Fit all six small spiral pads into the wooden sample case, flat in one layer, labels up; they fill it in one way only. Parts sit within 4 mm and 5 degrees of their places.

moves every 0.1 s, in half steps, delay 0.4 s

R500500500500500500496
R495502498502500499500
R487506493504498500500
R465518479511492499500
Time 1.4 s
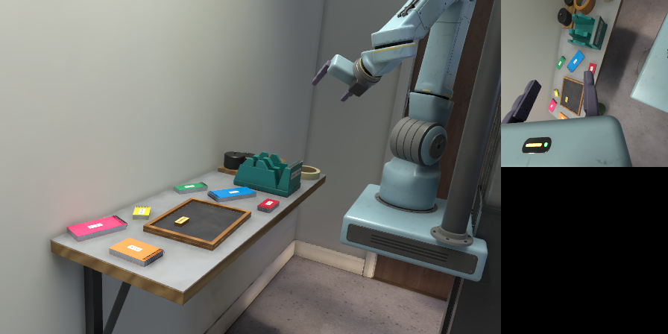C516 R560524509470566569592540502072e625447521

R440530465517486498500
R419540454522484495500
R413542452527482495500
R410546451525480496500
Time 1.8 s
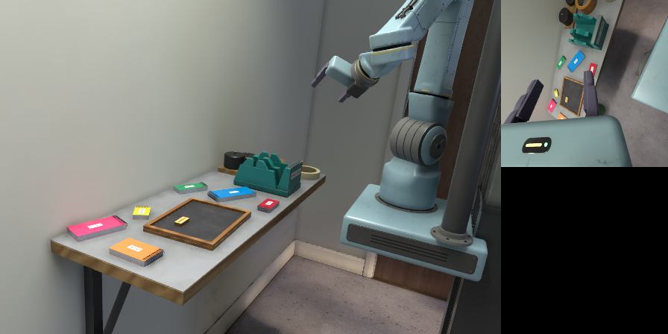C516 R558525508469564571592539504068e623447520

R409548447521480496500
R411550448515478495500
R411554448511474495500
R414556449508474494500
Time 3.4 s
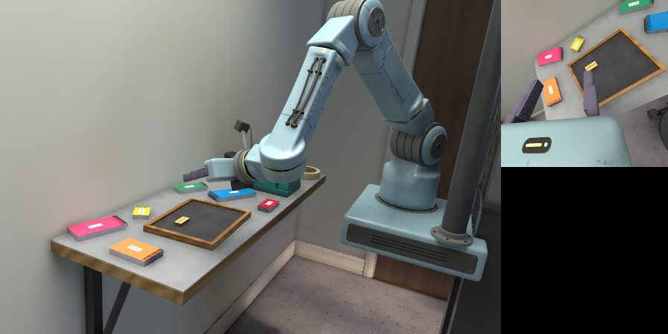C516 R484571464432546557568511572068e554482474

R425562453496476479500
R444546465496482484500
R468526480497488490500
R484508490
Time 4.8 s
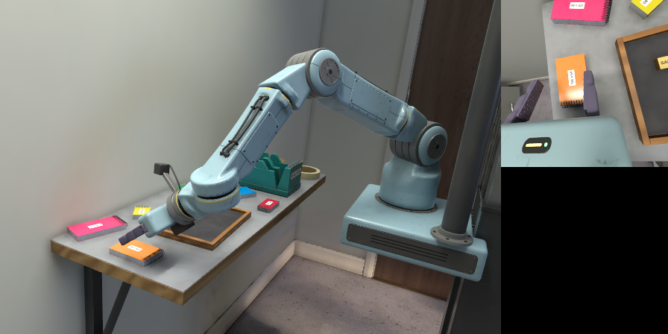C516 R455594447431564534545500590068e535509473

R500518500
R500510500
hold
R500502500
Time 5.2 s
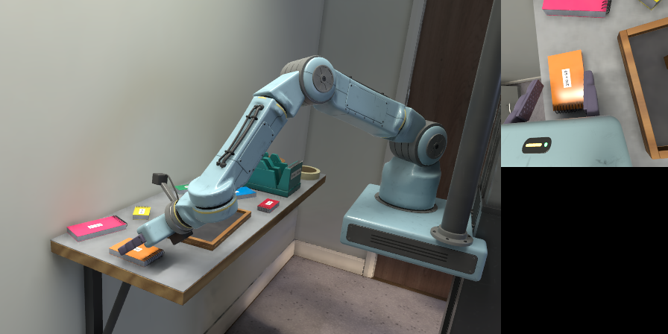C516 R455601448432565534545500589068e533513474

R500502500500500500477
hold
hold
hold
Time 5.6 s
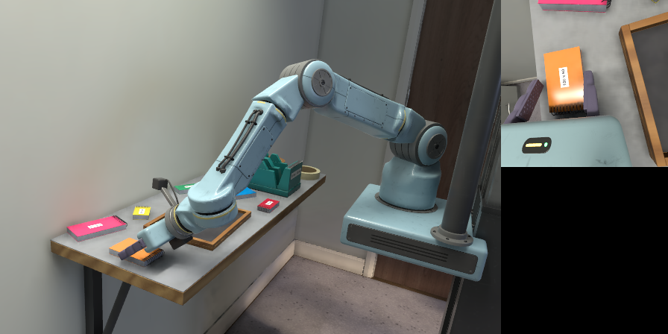C516 R455603447432565534545500589068e532515474

hold
hold
hold
hold
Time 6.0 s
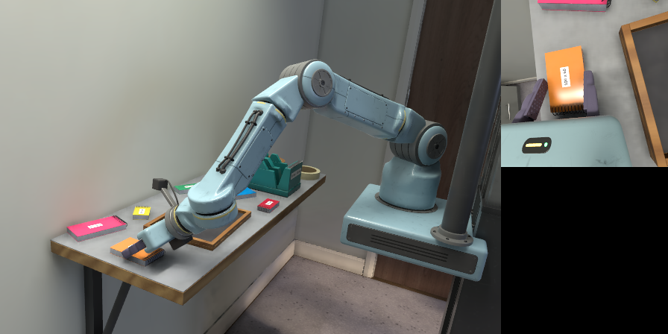C516 R455603447432565534545500589058e532515474

R500492500
R502484504
R510470515
R520458530
R532456551498498501500
R545464567
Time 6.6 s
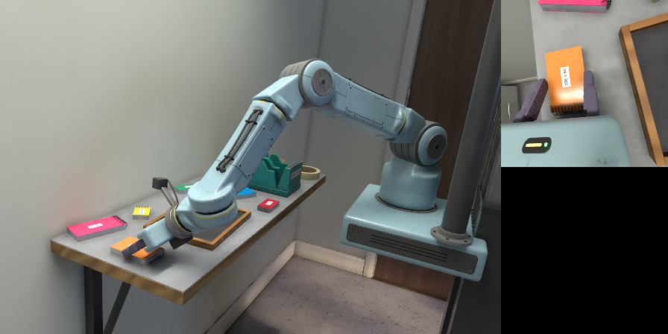C516 R455602448432565534545500589058e532515474

R550478578499498498500
R554486580501496497500e517442547
R555494582e514452546
R557500581500498500500e514458545
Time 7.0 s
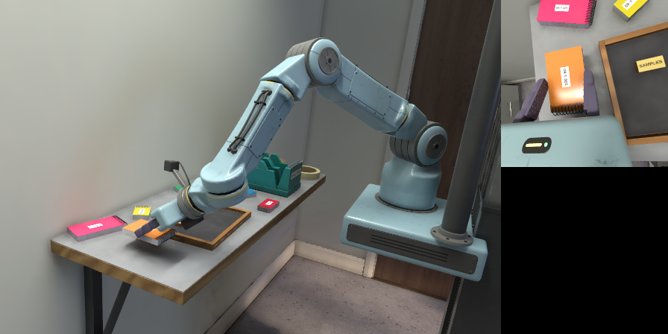C516 R460594456431565532544501590058e535504478

R554502580500496500500
R556502584500496500500
R555506582500498500500
R553510579500498500500
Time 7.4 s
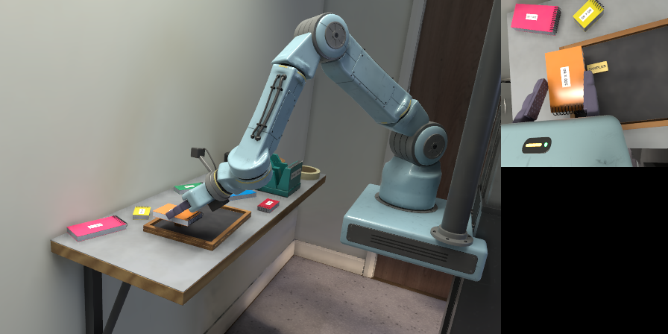C516 R472591473431565531541501591058e539491488

R552514577500496500500
R548516570
R532514546
R517508525
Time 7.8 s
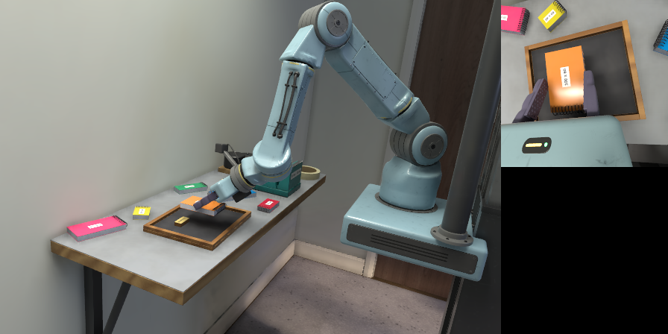C516 R484592491430565529539501592058e542483498

R507502510
R503500505
hold
hold
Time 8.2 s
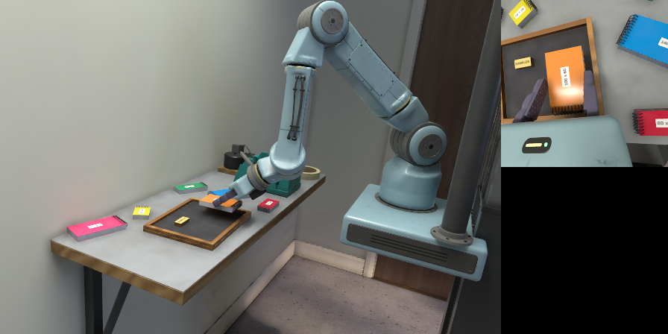C516 R493594504429565528538501593058e541482505

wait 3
R502506499
R504514498502500499500
R504522498
R502524499
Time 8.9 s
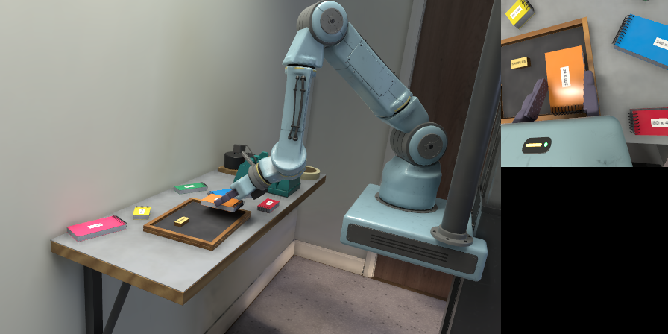C516 R494595505429565528538501593058e541482506

R503520501
R503512501
R503504501
R504502503
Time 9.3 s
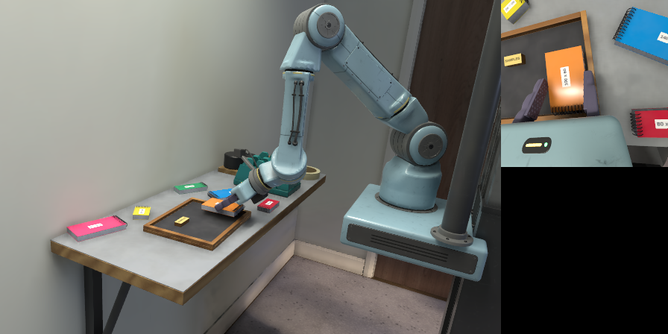C516 R494598504430565529538500593058e539484505

hold
hold
hold
R500500500500500500510
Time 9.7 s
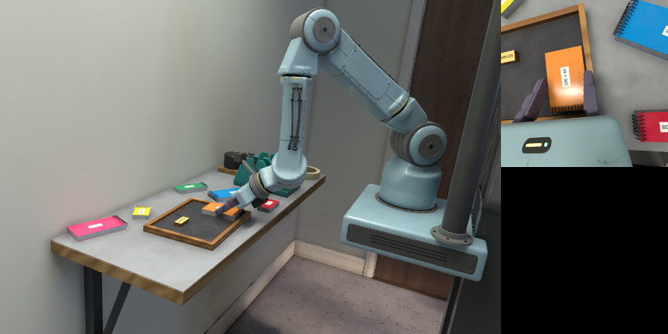C516 R495600505430565529538500593058e538487504

R500500500500500500507
hold
hold
hold
hold
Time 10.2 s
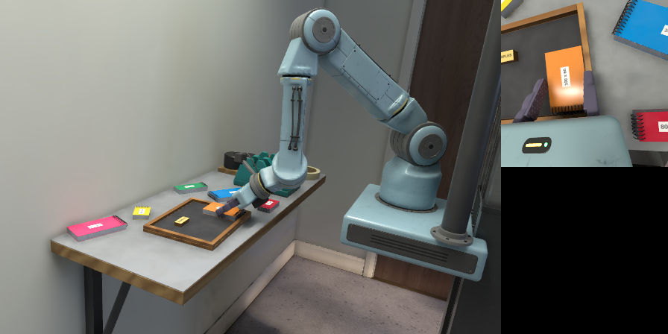C516 R495600505430565529538500593058e537487504

R500488500
R500478500
R498480501499498498500
R493488499497498495503
R479490497496496487500
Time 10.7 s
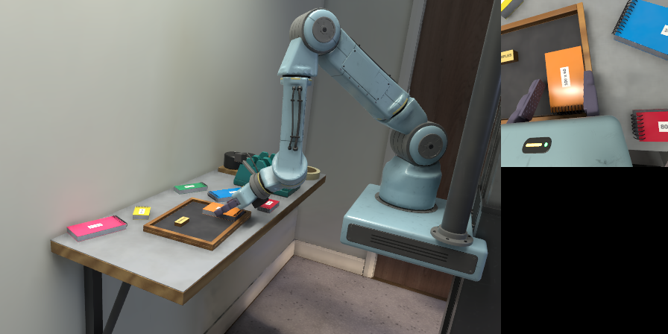C516 R495600505430565529538500593065e537487504

R464488496493490477500
R455488496492486470500
R448488495491486469500
R435492490492482475500
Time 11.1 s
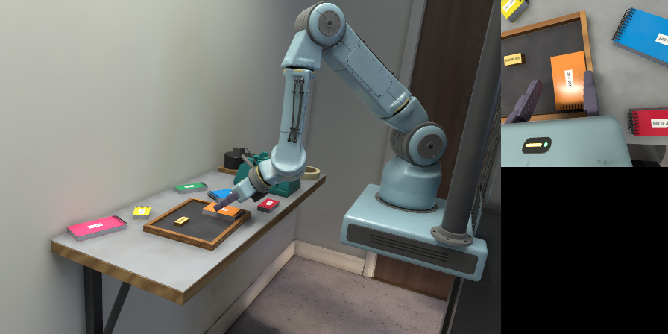C516 R494596505431568527537500593068e540483506

R422494488494478483500
R412498490496476491500
R411500489499474498500
R410500489500474504500
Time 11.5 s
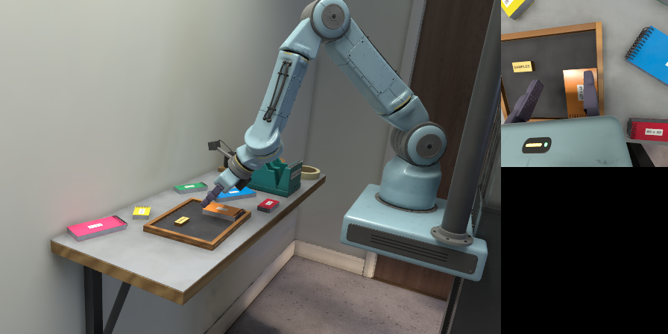C516 R483594503445582516527499596068e543479511

R409502488500476509500
R428510494500482509500
R457508495499488512500e471528580
R474502497497494513500e478520603
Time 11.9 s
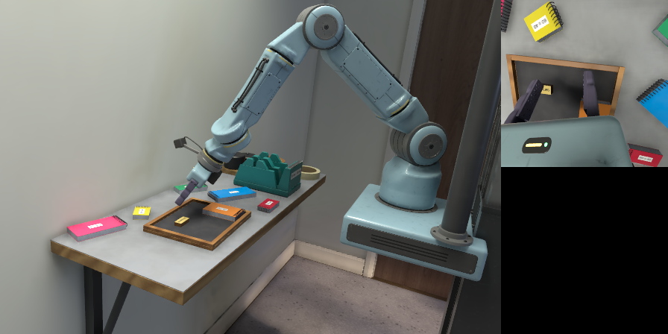C516 R464594501447585504508501600068e540484506

R476498501498496514500e483522587
R479504493499494512500e483528564
R478504496498494514500
R468506498497492521500
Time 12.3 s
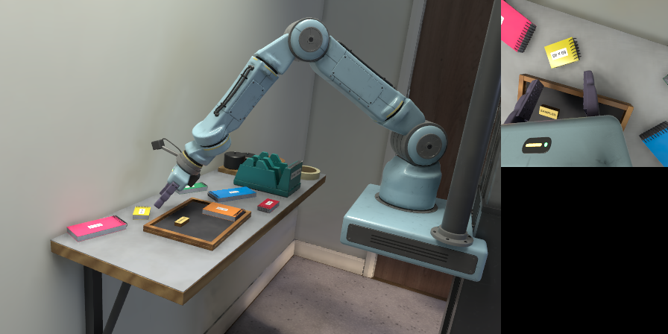C516 R451595499441580497496501600068e533492510

R457506495497490526500
R464504496497490521500e483550555
R481502494497494513500
R492500497498498505500
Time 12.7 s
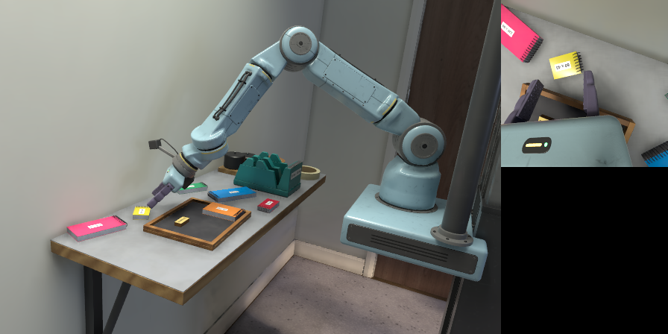C516 R446596498433574494492501600068e530497526

hold
R500500500
hold
hold
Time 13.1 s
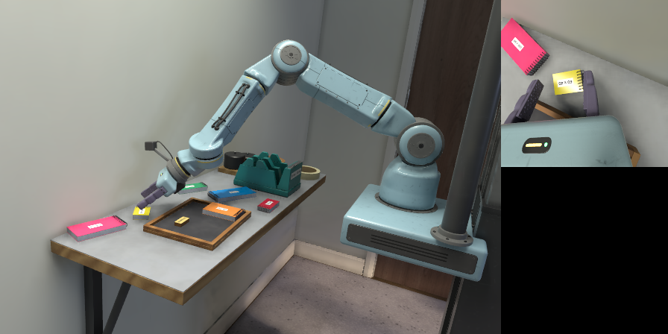C516 R439596498424565489486501599068e526506536

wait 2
R499510498
R499520498499498503500
R499526498
R500526500500500500500
R500518500
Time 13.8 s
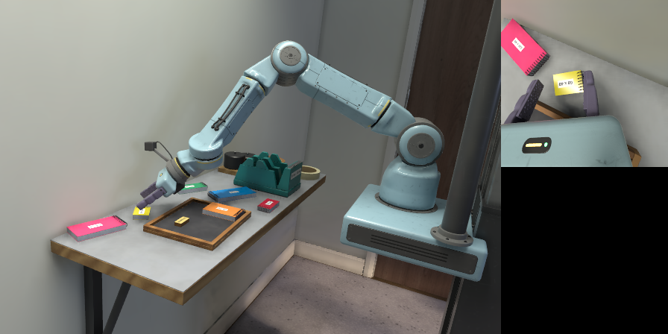C516 R439596497424564489486501599068e526507537

R500512500
hold
hold
R500498500500500500477
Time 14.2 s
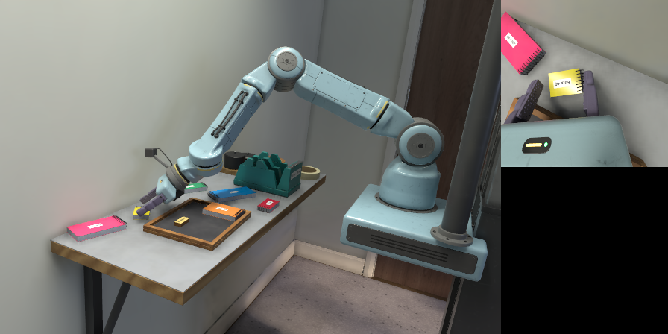C516 R439601497424564488485502599068e524511538

hold
hold
hold
hold
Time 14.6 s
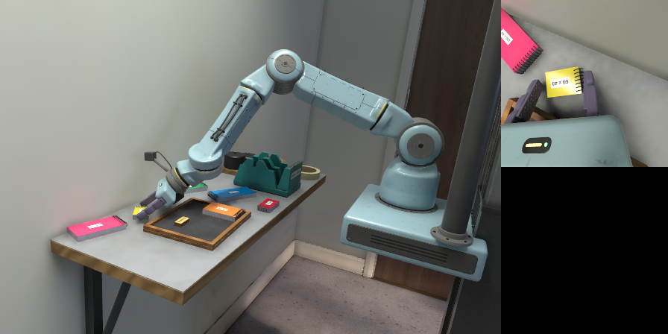C516 R439603497424564488485502599068e524513538

hold
R500494500
R502486499
R506472495500492500500
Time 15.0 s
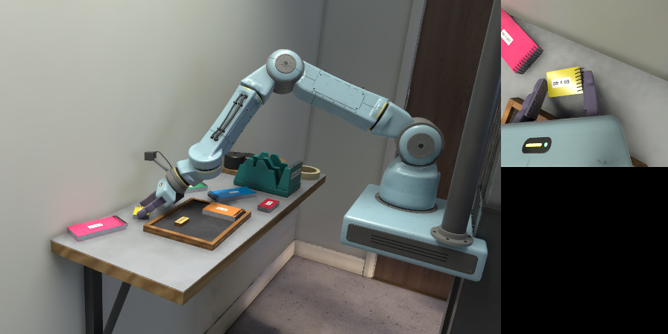C516 R439603497424564488485502599058e524513538

R511464486500484500500
R518466478500476500500e514482529
R523476466500468500500e512496541
R525484465500466500500e509508545
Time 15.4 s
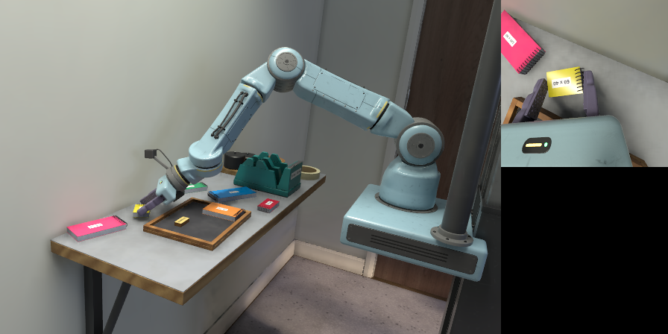C516 R439600497424564487485501599058e524511538

R527490464499464498500e507512541
R527496464499464498500e505516538
R529498463500462500500e503520532
R529502463498464501500
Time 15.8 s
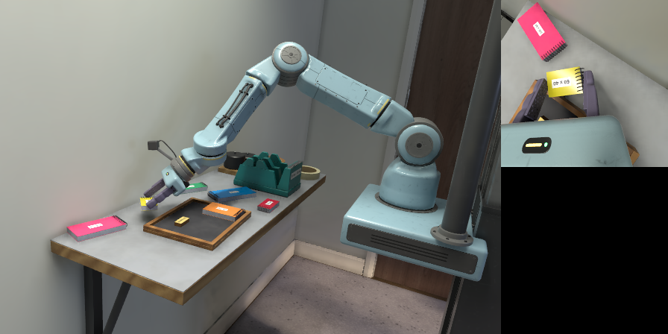C516 R444594491428563472465501594058e527507543

R529502465498464501500
R528502466500464500500
R528502466499464498500
R529506465499464498500
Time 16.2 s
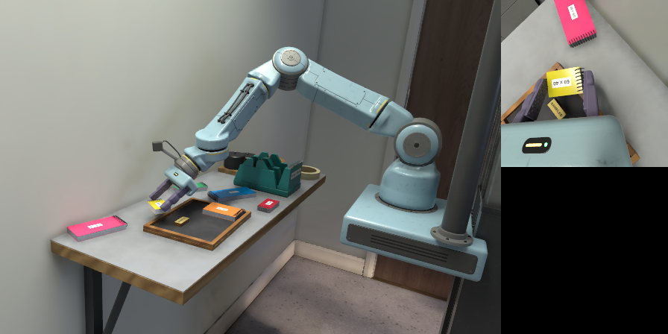C516 R450592483438563454441501581058e528511551

R530508467500464500500e494500483
R529508465500464500500e492496475
R526506467500468500500e491498473
R517506480500478500500e494498479
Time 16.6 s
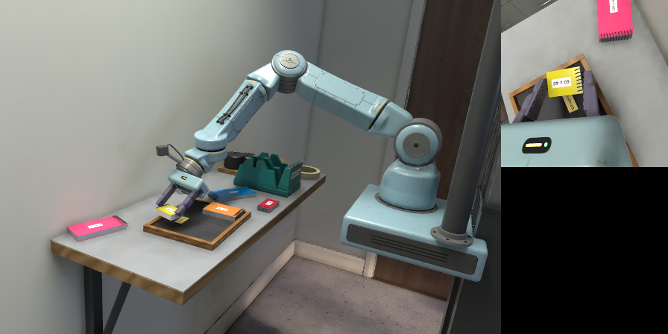C516 R456593476453563438421502562058e528513553

R509504491500488500500
R504502496
hold
hold
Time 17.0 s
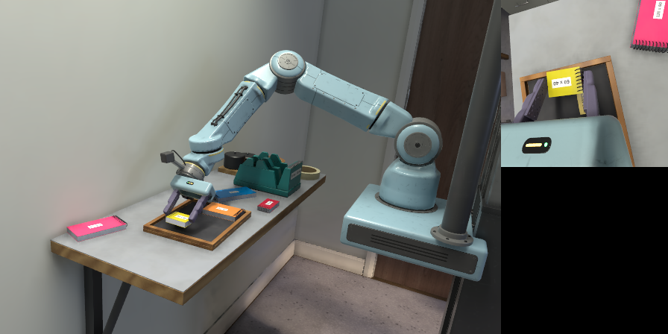C516 R462594469469562428409502541058e527513549

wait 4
R500504500500498500500
R499508498
R499516498
R500520500
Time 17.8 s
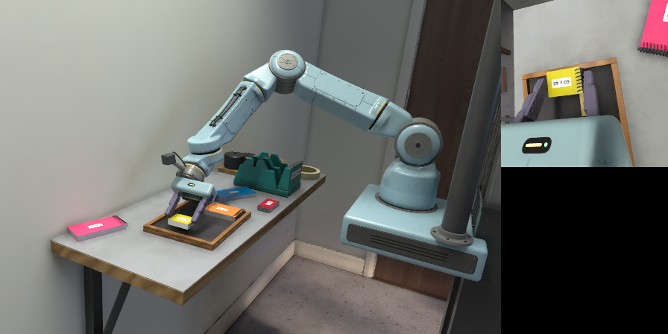C516 R463595468471562427407501538058e526513547

R498516501
R498512501
R499510498
hold
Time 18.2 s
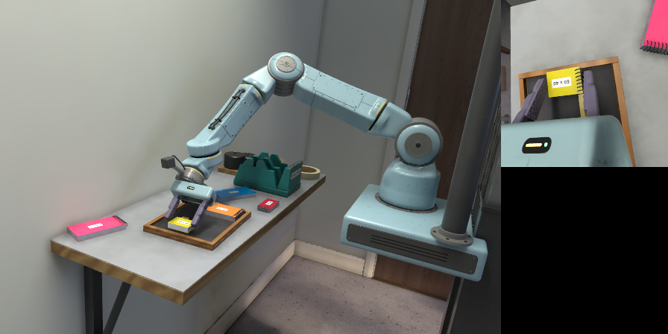C516 R463597468472562427407502537058e525515547

hold
hold
R500500500500500500510
R500500500500500500507
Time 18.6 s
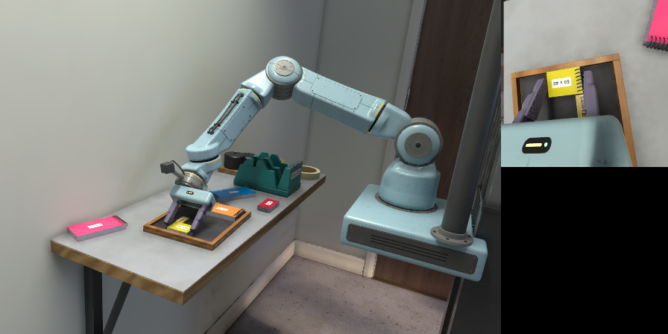C516 R462600468472562427407501537058e525517547

hold
hold
hold
hold
R500490500
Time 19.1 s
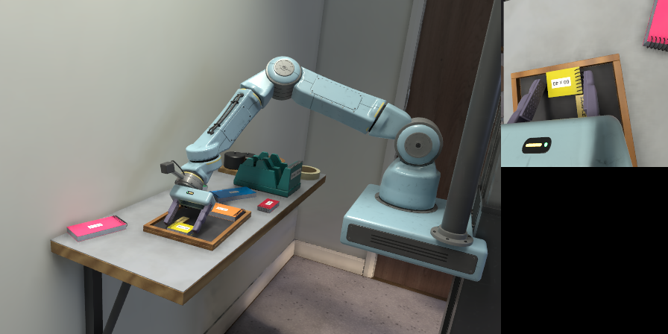C516 R462600468472562427407501537065e524517547

R498478501
R497480499500502500500
R493488499500506500482
R479490499498516501500
R464486500499524503500
R455486500499532503500
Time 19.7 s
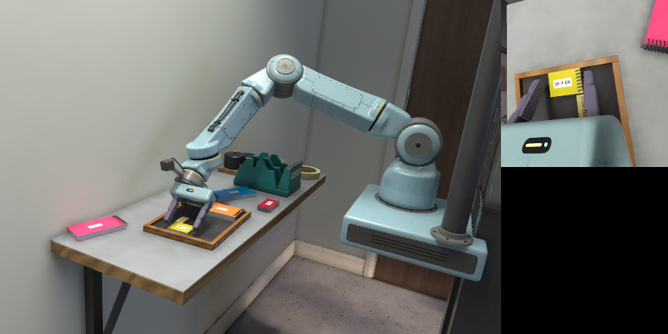C516 R462597468472562427407501537065e525515547

R453486499499536503500
R453492501499536503500
R453496501497536504500
R453498501497536504500
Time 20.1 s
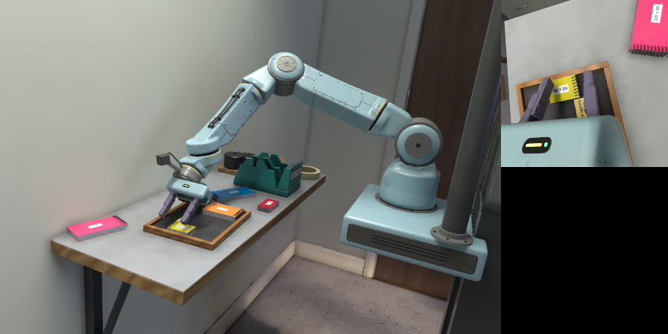C516 R458595468464562430412501547047e525514546

R452500502500536504500
R455500500500536504500
R453498501497536504500
R453498501497536504500e487528473
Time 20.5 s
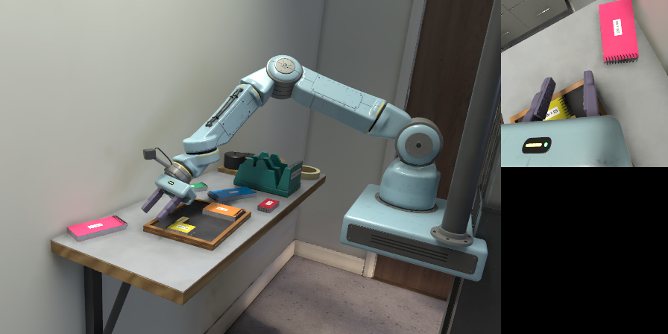C516 R448593467445560442427501569047e524518545

R453500501499536503500e487526464
R455504500499536503500
R455506500500536504500
R458508501500536504500
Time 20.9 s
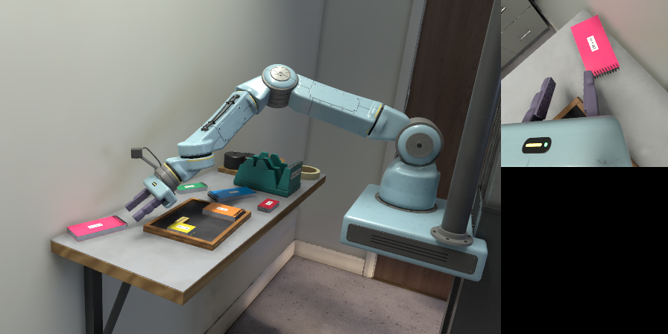C516 R437593468431559458449500586047e521523541

R462506501499532503500
R476504501499522503500
R487502502499510503500
R494502501500504500500
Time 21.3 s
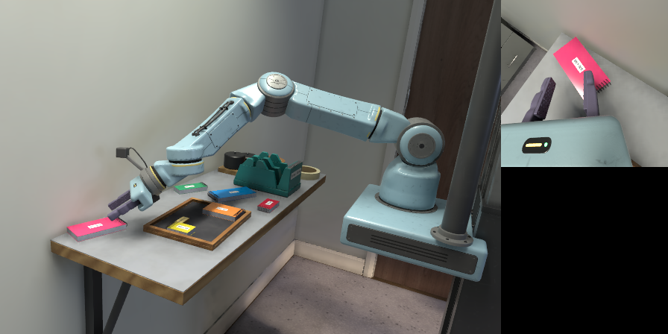C516 R427594468421557478473500596047e518528532

R497500499500502500500
hold
hold
hold
